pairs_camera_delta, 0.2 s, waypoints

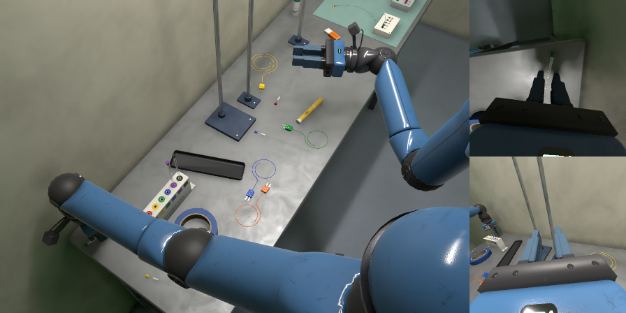R 169 -272 1052, -99 -9 8, 12 -83 54, 28. L -338 191 985, 1 54 84, -61 -66 43, 18. Base. Camera 946, -1 -54 -84

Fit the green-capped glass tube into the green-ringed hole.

R: position x=+0 y=+0 z=-1 | L: position x=+0 y=+3 z=+4 rotation rx=+0.1 ry=-0.2 rz=+0.1 | base forward=+0 left=+0 turn_left=+0.0
